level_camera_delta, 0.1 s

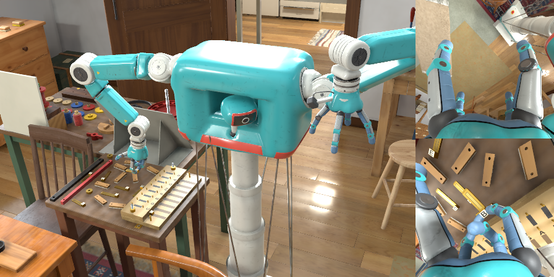R -352 1072 1620, -18 98 9, 89 20 -42, 67, tips 0 -97 106, 12 0 123, 0 -17 79, -11 0 123. L 298 602 1024, 0 100 -1, -90 0 44, 126, tips 0 73 123, 73 0 123, 0 -73 123, -73 0 123. Base. Camera 1162, -3 50 86, 100 6 0

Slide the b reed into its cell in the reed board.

R544489497501500503499t500499499i486500492m500500500r515500491 L500500500 B500500500
